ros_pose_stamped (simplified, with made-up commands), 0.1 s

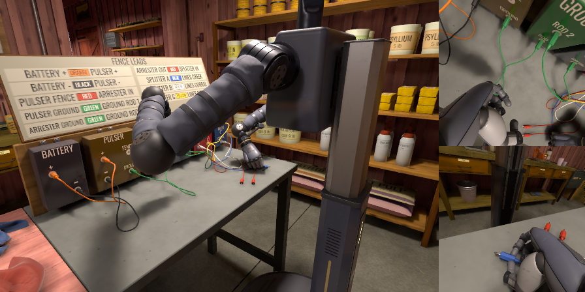R 278 -159 -1, -30 -31 -90, -72 69 0, 1, tips 18 34 106, 18 57 108, 7 43 65, -10 41 58, -21 40 52. L 405 191 191, -23 -84 -50, -27 -43 86, 16, tips 17 -25 106, 17 -68 107, 6 -44 74, -10 -40 66, -22 -39 60. Base. Camera -266 779 471, 62 -72 -31, -76 -65 -2
right_pose: {position: {x: 0.2784, y: -0.1594, z: -0.0006}, orientation: {x: 0.384, y: -0.897, z: 0.084, w: 0.202}}
right_gripper: {position: 0.0011}
right_thumb: {thumb_x: 0.0177, thumb_y: 0.0340, thumb_z: 0.1060}
right_index: {index_x: 0.0185, index_y: 0.0568, index_z: 0.1078}
right_middle: {middle_x: 0.0067, middle_y: 0.0433, middle_z: 0.0650}
right_ring: {ring_x: -0.0098, ring_y: 0.0408, ring_z: 0.0581}
right_little: {little_x: -0.0213, little_y: 0.0404, little_z: 0.0523}
left_pose: {position: {x: 0.4046, y: 0.1911, z: 0.1913}, orientation: {x: 0.846, y: -0.179, z: -0.029, w: 0.502}}
left_gripper: {position: 0.0155}
left_thumb: {thumb_x: 0.0171, thumb_y: -0.0254, thumb_z: 0.1064}
left_index: {index_x: 0.0174, index_y: -0.0683, index_z: 0.1075}
left_middle: {middle_x: 0.0058, middle_y: -0.0436, middle_z: 0.0739}
left_ring: {ring_x: -0.0101, ring_y: -0.0402, ring_z: 0.0659}
left_little: {little_x: -0.0217, little_y: -0.0388, little_z: 0.0597}
base: {forward: 0.0000, left: 0.0000, turn_left: 0.000}

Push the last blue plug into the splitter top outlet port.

right_pose: {position: {x: 0.2794, y: -0.1642, z: 0.0172}, orientation: {x: 0.395, y: -0.894, z: 0.083, w: 0.195}}
right_gripper: {position: 0.0001}
right_thumb: {thumb_x: 0.0202, thumb_y: 0.0543, thumb_z: 0.0936}
right_index: {index_x: 0.0230, index_y: 0.0374, index_z: 0.0944}
right_middle: {middle_x: 0.0067, middle_y: 0.0442, middle_z: 0.0636}
right_ring: {ring_x: -0.0100, ring_y: 0.0413, ring_z: 0.0568}
right_little: {little_x: -0.0212, little_y: 0.0413, little_z: 0.0513}
left_pose: {position: {x: 0.3971, y: 0.1760, z: 0.1821}, orientation: {x: 0.875, y: -0.106, z: 0.027, w: 0.472}}
left_gripper: {position: 0.0105}
left_thumb: {thumb_x: 0.0176, thumb_y: -0.0314, thumb_z: 0.1042}
left_index: {index_x: 0.0180, index_y: -0.0629, index_z: 0.1053}
left_middle: {middle_x: 0.0063, middle_y: -0.0436, middle_z: 0.0728}
left_ring: {ring_x: -0.0102, ring_y: -0.0403, ring_z: 0.0654}
left_little: {little_x: -0.0211, little_y: -0.0393, little_z: 0.0587}
